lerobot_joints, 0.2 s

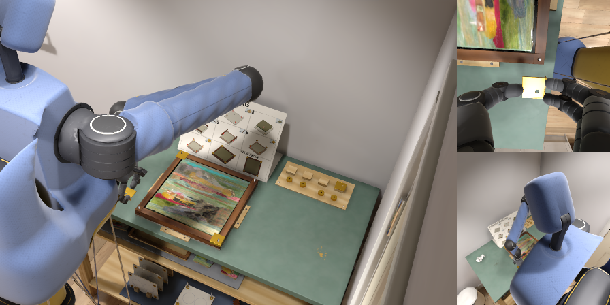R joints 81 18 -119 133 -71 -28 23, 384 -33 89, -1 0 -100, -100 0 1, 35, tips 0 -30 158, 15 28 160, -15 28 160. Torso joints 927. Base. Camera -646 -861 1571, 66 28 -70, 43 -90 5
{"j1.pos": 80.6, "j2.pos": 17.6, "j3.pos": -119.4, "j4.pos": 132.6, "j5.pos": -71.4, "j6.pos": -27.9, "j7.pos": 22.8, "grip.pos": 23, "thumb_x.pos": 0.0, "thumb_y.pos": -29.7, "thumb_z.pos": 158.3, "index_x.pos": 15.2, "index_y.pos": 28.1, "index_z.pos": 159.8, "middle_x.pos": -15.2, "middle_y.pos": 28.1, "middle_z.pos": 159.8, "t1.pos": 927.4, "forward.pos": 0.0, "left.pos": 0.0, "turn_left.pos": 0.0}

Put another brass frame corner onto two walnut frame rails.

{"j1.pos": 80.5, "j2.pos": 17.7, "j3.pos": -119.4, "j4.pos": 132.5, "j5.pos": -71.3, "j6.pos": -28.0, "j7.pos": 22.6, "grip.pos": 21, "thumb_x.pos": 0.0, "thumb_y.pos": -27.6, "thumb_z.pos": 157.3, "index_x.pos": 15.2, "index_y.pos": 26.4, "index_z.pos": 159.3, "middle_x.pos": -15.2, "middle_y.pos": 26.2, "middle_z.pos": 159.3, "t1.pos": 927.4, "forward.pos": 0.0, "left.pos": -0.1, "turn_left.pos": 0.0}
